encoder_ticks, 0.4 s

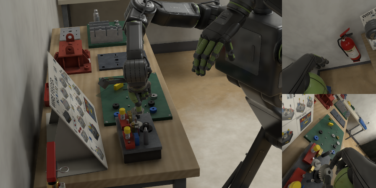R joints 107 7 -117 73 -63 109 -9, 455 -96 1007, -13 6 -99, -43 -91 0, 7, tips 18 31 106, 18 62 108, 7 45 63, -10 43 56, -22 42 51. L joints 128 54 -80 113 95 -100 60, 403 212 1278, 0 0 -100, -100 0 0, 96, tips 15 12 123, 21 -106 124, 4 -106 125, -13 -107 122, -28 -104 102. Torso joints 447. Base. Camera 1109 1028 1766, -45 -76 -47, -85 53 -4
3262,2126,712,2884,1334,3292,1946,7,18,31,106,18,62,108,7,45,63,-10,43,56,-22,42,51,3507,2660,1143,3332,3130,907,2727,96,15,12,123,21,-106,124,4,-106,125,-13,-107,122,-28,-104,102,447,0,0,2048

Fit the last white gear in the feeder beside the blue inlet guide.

3205,2086,702,2812,1321,3269,1952,0,18,36,104,19,55,104,7,45,63,-10,44,56,-21,42,51,3507,2659,1143,3332,3130,907,2728,96,15,12,123,21,-106,124,4,-106,125,-13,-107,122,-28,-104,102,447,0,0,2048
